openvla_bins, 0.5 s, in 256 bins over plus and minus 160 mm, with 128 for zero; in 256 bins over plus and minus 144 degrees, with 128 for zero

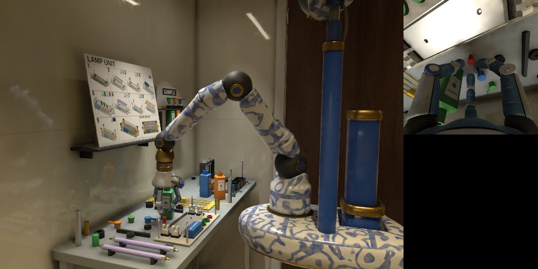R -137 275 1165, -2 99 13, -96 1 -26, 29, tips 0 -22 146, 20 11 146, -20 11 146. Base. Camera 430, 0 -100 -8

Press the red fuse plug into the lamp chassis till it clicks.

127 145 130 128 128 128 50 128 125 130 130 129 129 126 129 130 128 128 128
